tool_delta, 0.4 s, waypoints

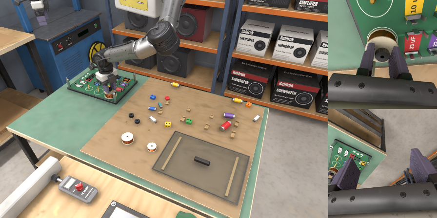R -656 447 1255, 0 100 0, -32 1 95, 94. L -280 683 946, 0 100 0, 69 0 72, 29. Base. Camera 744, 0 66 75, 100 0 0

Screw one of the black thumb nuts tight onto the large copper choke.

R500500500 L501500500500500443471 B500500500
